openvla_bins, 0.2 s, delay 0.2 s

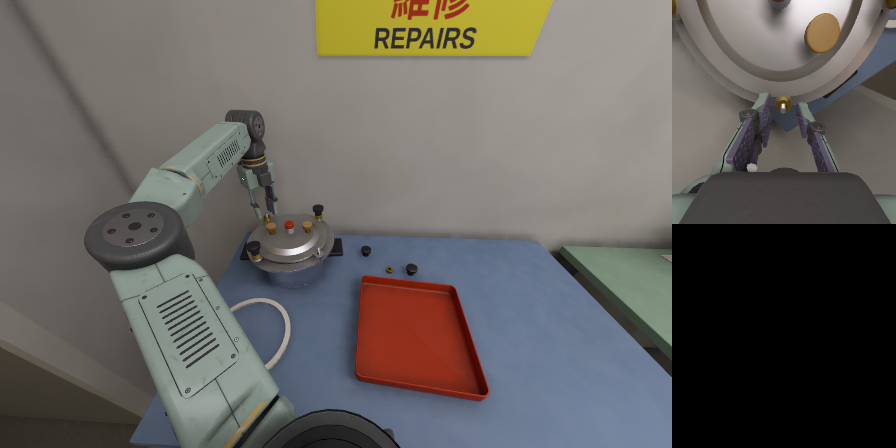R -218 -43 690, 0 79 61, -69 44 -58, 33. Base. Camera 560, 0 -79 -61

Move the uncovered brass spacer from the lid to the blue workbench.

128 130 130 128 128 128 70 128 128 128
